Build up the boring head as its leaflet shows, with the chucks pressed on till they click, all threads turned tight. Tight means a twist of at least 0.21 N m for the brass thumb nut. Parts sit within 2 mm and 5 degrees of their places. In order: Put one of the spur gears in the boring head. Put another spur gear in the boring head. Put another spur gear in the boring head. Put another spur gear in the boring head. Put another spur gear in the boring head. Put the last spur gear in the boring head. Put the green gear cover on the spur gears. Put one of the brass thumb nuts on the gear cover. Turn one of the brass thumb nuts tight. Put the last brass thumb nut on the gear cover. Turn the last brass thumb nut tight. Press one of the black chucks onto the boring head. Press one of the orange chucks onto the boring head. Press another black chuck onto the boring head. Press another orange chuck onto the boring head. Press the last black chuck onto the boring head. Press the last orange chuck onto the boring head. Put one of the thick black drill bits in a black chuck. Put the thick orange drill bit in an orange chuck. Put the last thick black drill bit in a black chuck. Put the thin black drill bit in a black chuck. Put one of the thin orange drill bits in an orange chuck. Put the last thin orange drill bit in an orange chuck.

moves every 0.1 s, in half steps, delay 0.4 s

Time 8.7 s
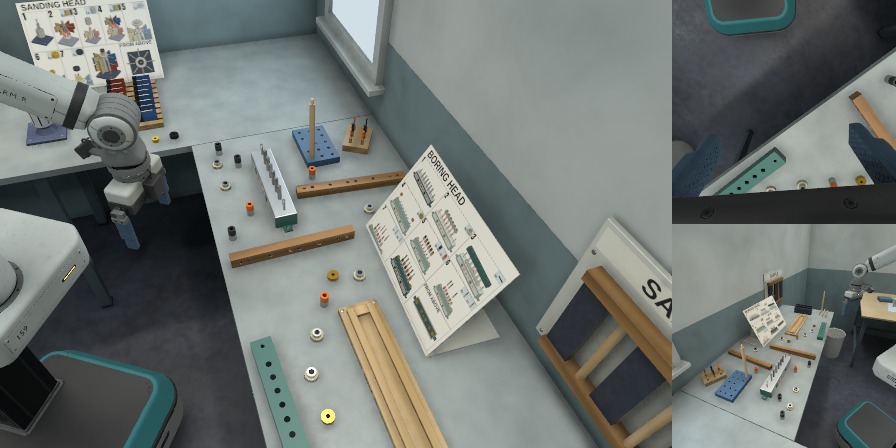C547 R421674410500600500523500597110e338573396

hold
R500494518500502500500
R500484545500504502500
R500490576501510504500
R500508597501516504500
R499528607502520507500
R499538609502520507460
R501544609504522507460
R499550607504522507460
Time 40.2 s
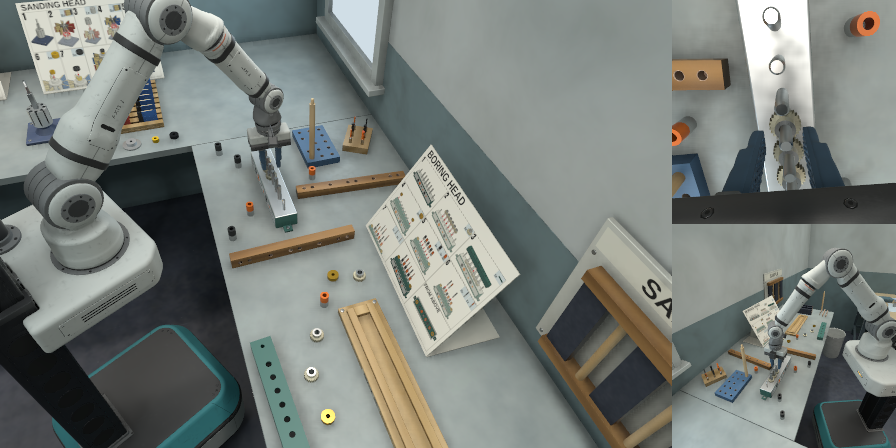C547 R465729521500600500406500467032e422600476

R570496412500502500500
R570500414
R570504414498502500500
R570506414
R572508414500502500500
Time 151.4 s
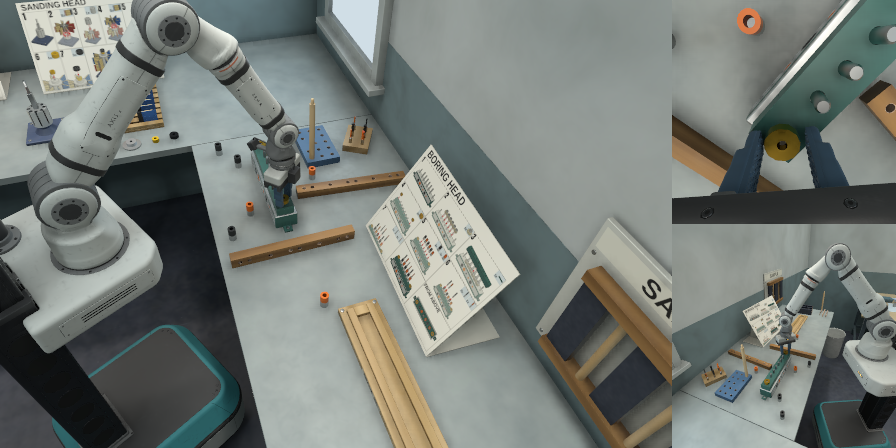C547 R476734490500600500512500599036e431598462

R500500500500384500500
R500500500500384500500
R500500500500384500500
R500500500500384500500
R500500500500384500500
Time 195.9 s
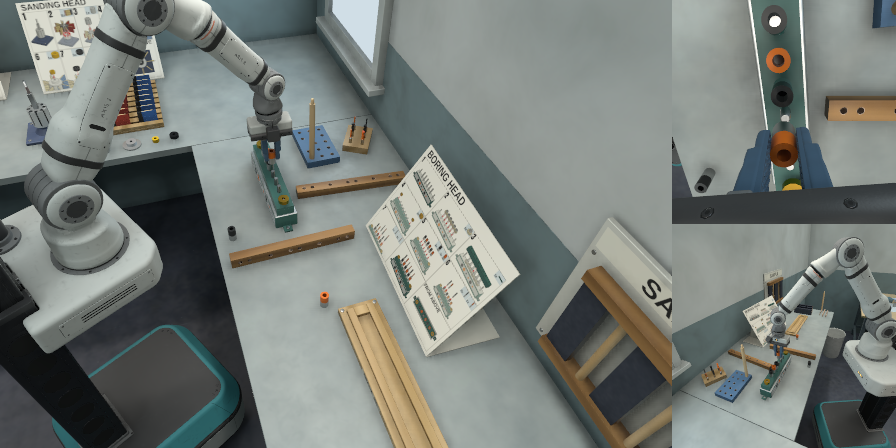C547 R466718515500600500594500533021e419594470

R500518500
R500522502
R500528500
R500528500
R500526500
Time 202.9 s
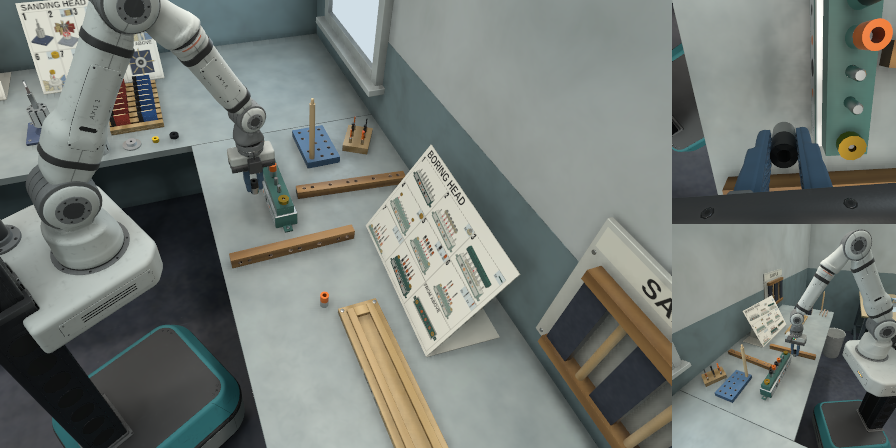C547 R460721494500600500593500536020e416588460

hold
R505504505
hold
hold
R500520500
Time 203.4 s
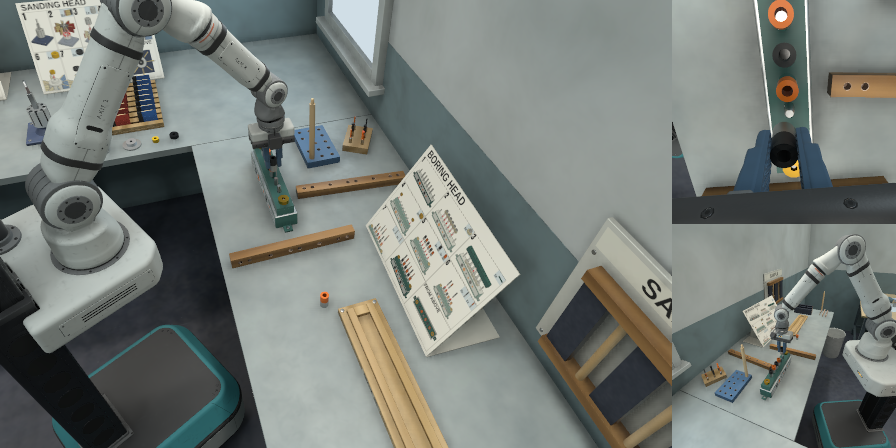C547 R469718508500600499594501534020e420593466

R500538500
R500542498
R500530500
R498520500
R498518500
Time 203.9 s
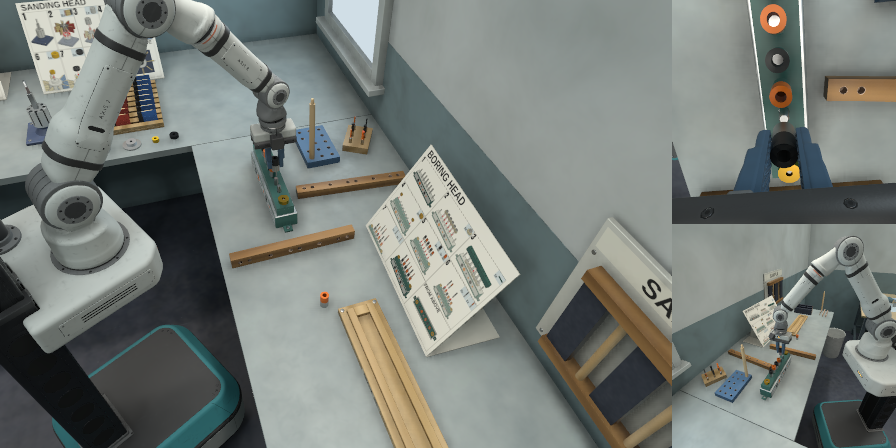C547 R469721508500600500594500534020e421594467

R500522500
R500528500
R500528500
R500526500
R500526500
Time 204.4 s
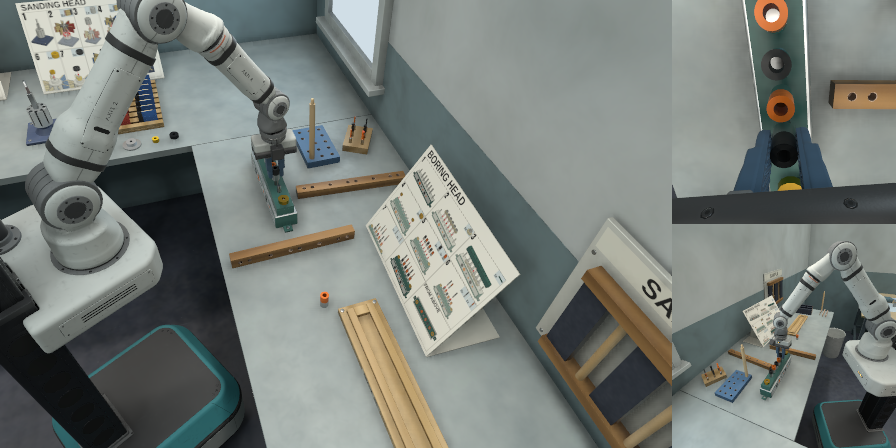C547 R469728508500600500594500534020e424598470

hold
hold
R500512500
R500498500
R500496500
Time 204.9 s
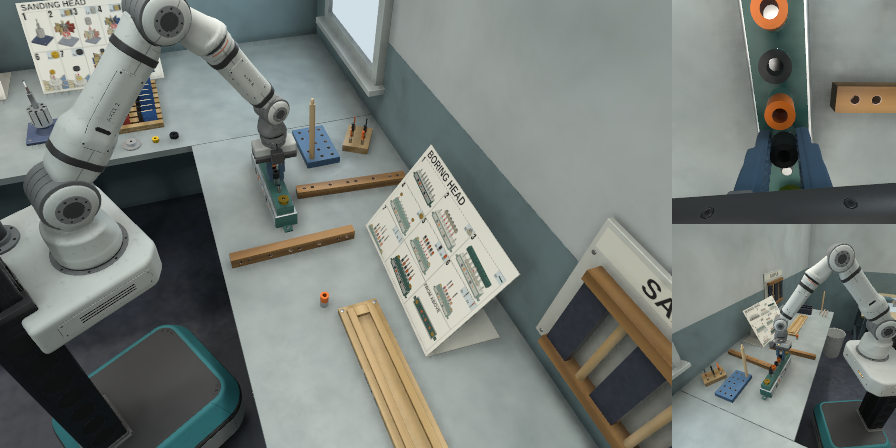C547 R469730508500600500594500534020e425599471

hold
R500494500
hold
R500496500500500500512
hold
hold
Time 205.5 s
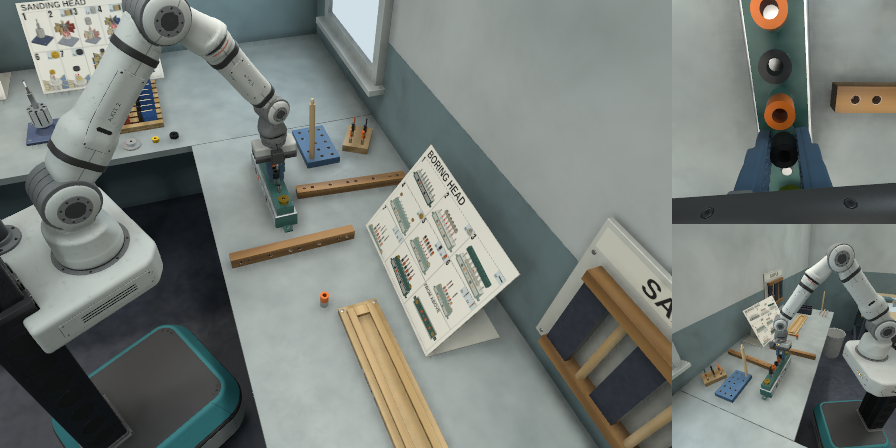C547 R469730508500600500594500534020e425598470

R499498498
R499496498
R498470500
R501446494
R514438466
R529452431
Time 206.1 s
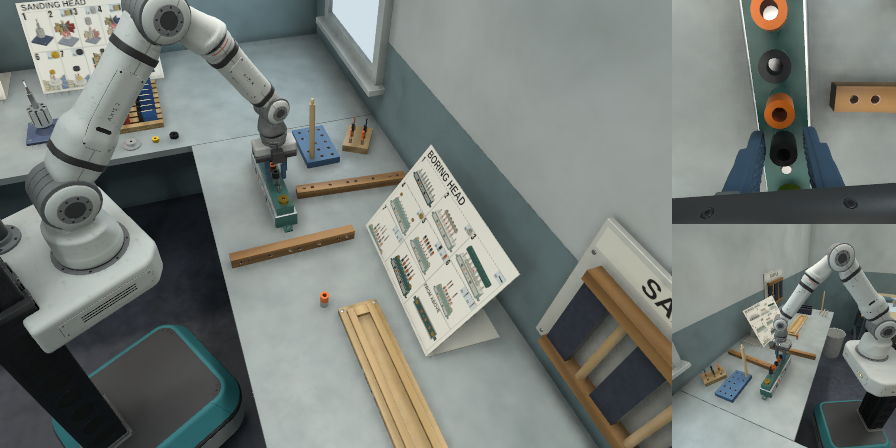C547 R469730508500600500594500534032e425598470

R541474405500498502500
R546494394500498502503
R546510392500498500500
R546518392
R546520392498498500500
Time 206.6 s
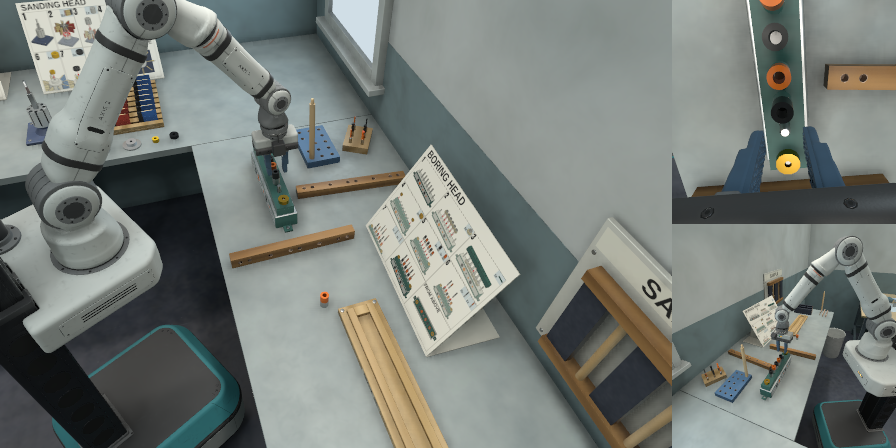C547 R473718498500600500594500534032e421591460

R546522392498498500500
R546526394
R546528394500498500500
R544530393500496500500
R546530394
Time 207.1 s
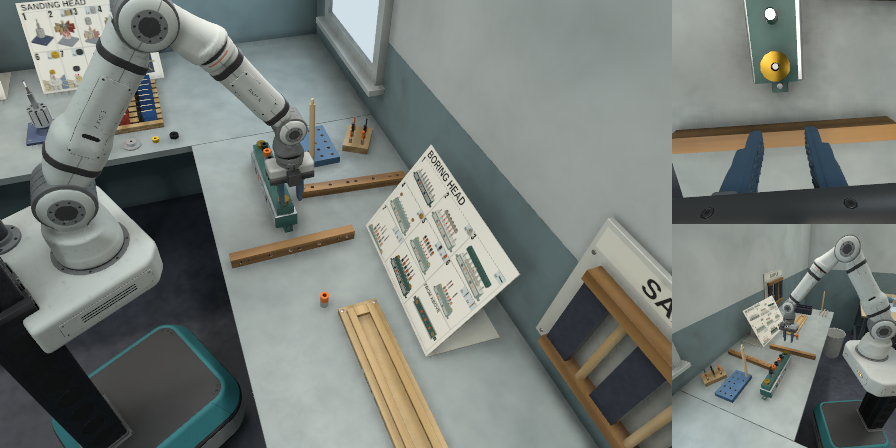C547 R484721471500600500593500536035e429592447

R545530396498498500500
R545530396498498500500
R542530401
R540530409499498498500
R531528431
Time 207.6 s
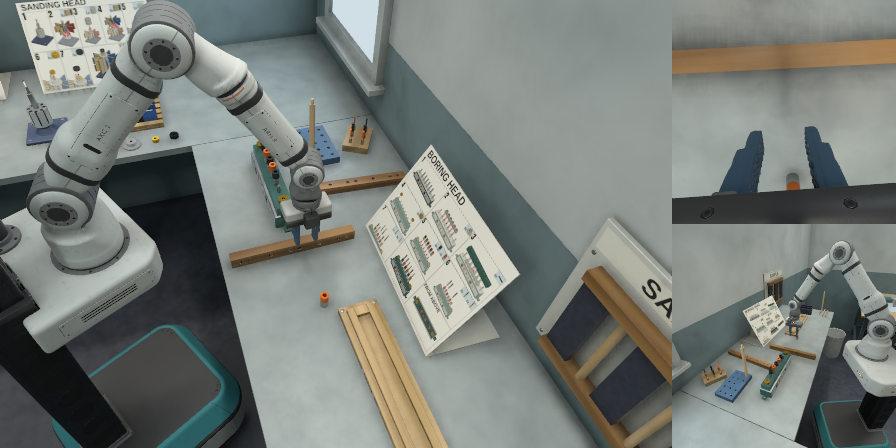C547 R495729443500600501592500538035e439597434

R519524455
R509514480500500500500
hold
R500500500
hold
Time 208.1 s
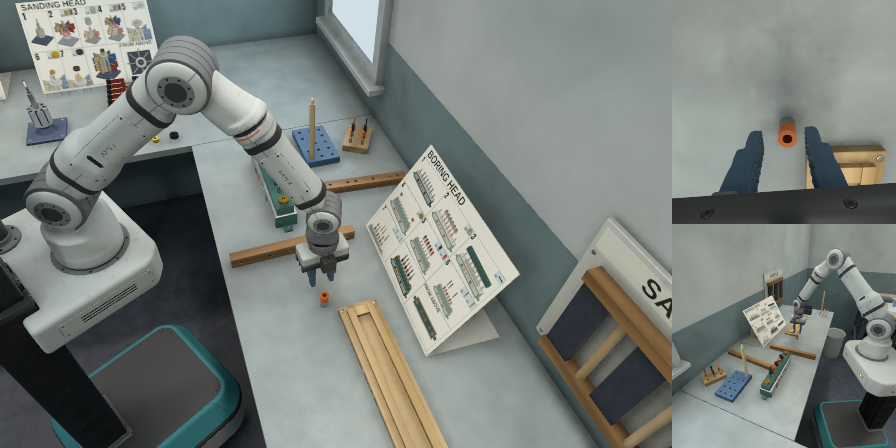C547 R505736421500600500592500540035e447605423

R500504500
R502524499
R504544499
R504552499
R502546500
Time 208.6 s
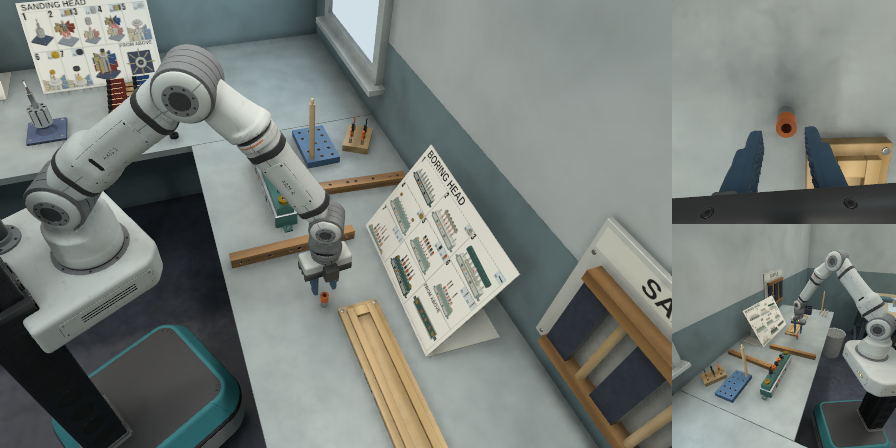C547 R505737420500600500592500540035e448605422

R498534500
R500524500
R500512500
R500504500
hold
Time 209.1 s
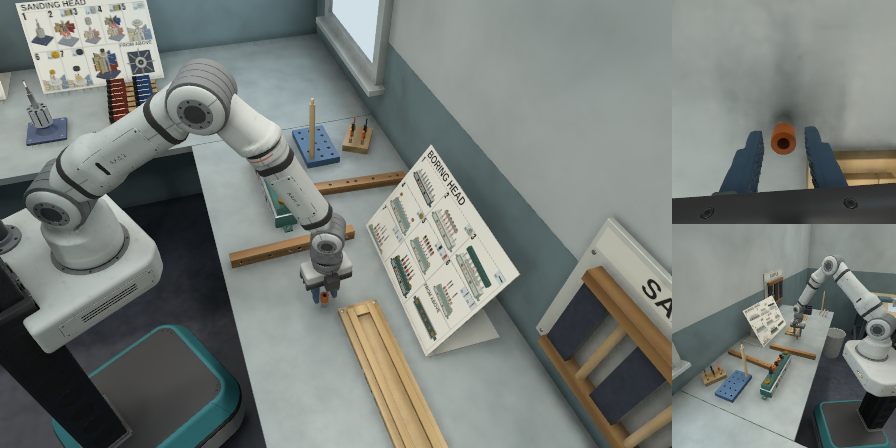C547 R506748419500600500592500540035e453613422

R500500500500500500465
hold
hold
hold
hold
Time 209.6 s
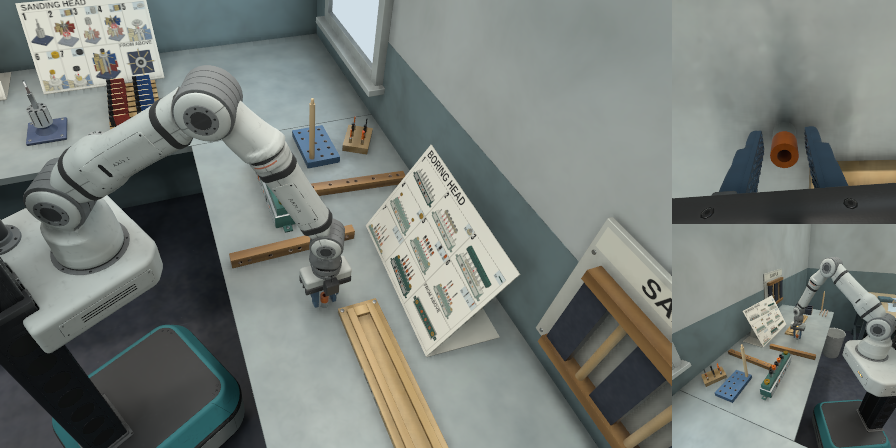C547 R506750419500600500592500540034e454614422

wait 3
R497478503
R493456513
R482442539
R470444565
R463448586500502500500
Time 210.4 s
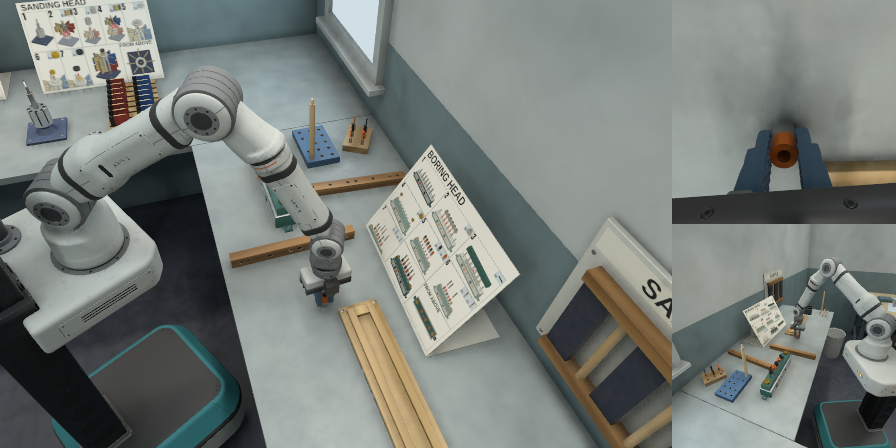C547 R506748420500600500592500540020e454613422

R460452591
R457456593500502500500
R457458593500502502500
R457460595500504502500
R459460595
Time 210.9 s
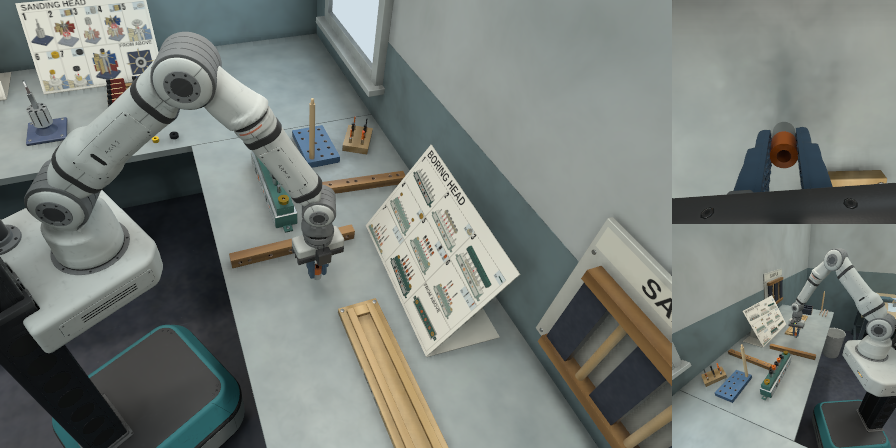C547 R499736436501600500592500539020e444601432

R457462595502502500500
R457464595502502500500
R456466597
R458468597500502500500
R458470597
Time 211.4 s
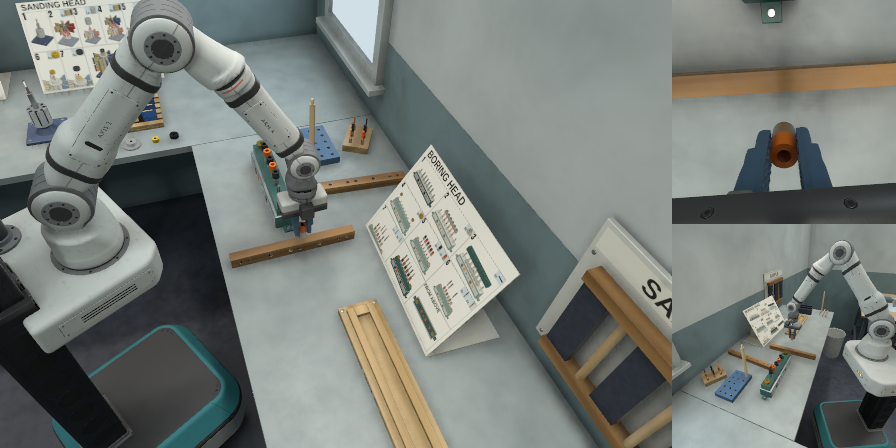C547 R487724463500600500593500537020e433594444

R458474597502502500500
R459484593502502500500
R464492584
R473504563500502500500
R480512542
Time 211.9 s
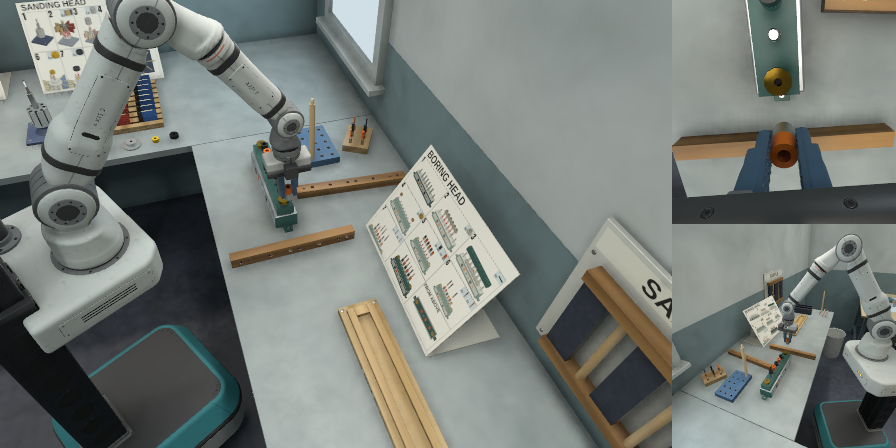C547 R478718485500600499594500535020e423590455

R491510520
hold
hold
hold
R500520500
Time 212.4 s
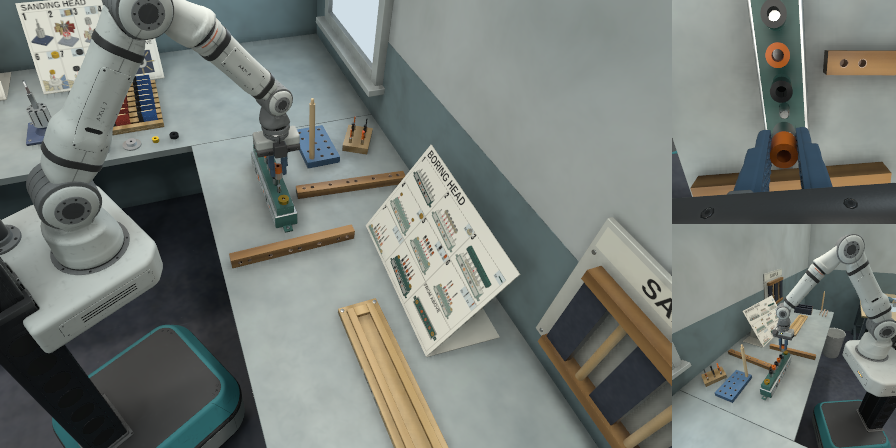C547 R472719500500600499594500534020e421591462

R500538500
R500542500
R500530500
R500520500
R500520500
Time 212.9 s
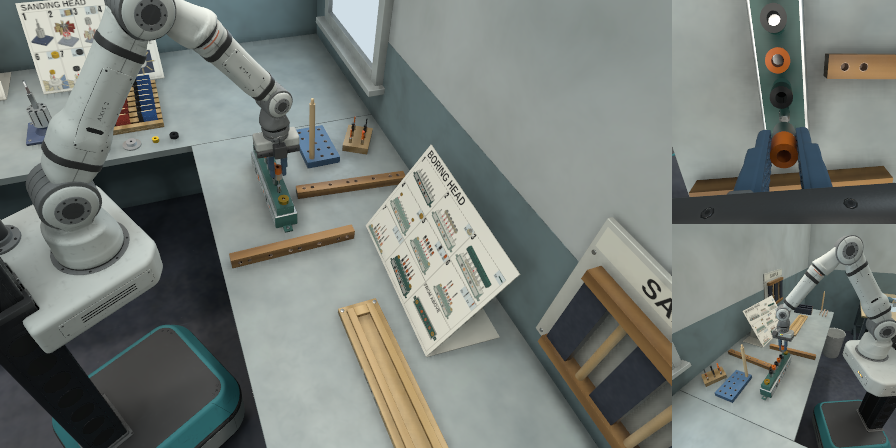C547 R472722500500600500594500534020e423593463

R500524500
R500528500
R500528498
R500526500
R500528500
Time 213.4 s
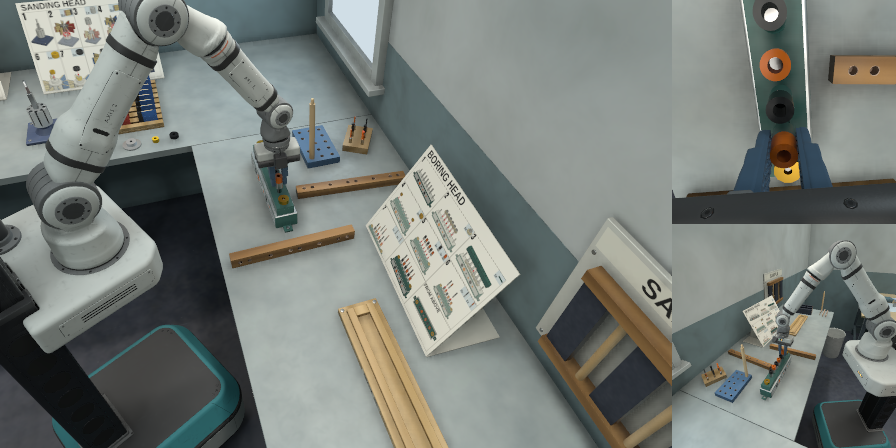C547 R472729500500600500594500534020e426597466

hold
hold
R500510500
R500496500
R500492500
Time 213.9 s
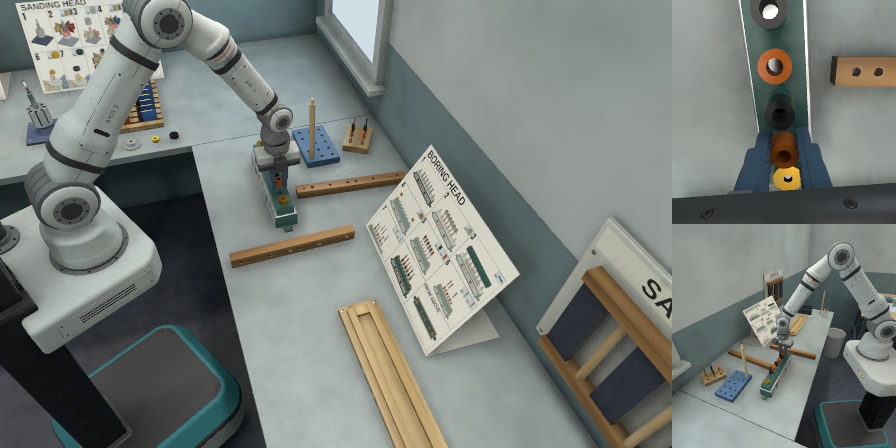C547 R472731500501600500594499534020e427598467

hold
hold
R500492500500500502512
hold
R500492500500500500500
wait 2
